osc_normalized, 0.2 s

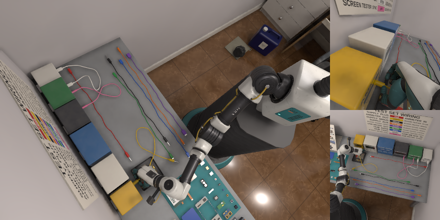R 570 -461 46, 37 -21 -91, -49 -87 0, 9, tips 17 29 106, 18 64 108, 7 43 73, -10 41 64, -22 40 57. Base. Camera 571 -529 1118, -34 4 -94, -39 90 18

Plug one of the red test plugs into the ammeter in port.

[-0.163, -0.054, 0.059, 0.001, -0.002, 0.142, 0.78, 0.000, -0.006, 0.000, 0.000, 0.011, 0.000, 0.000, -0.002, 0.006, 0.000, -0.002, 0.006, 0.000, 0.000, 0.000, 0.000, 0.000, 0.000]
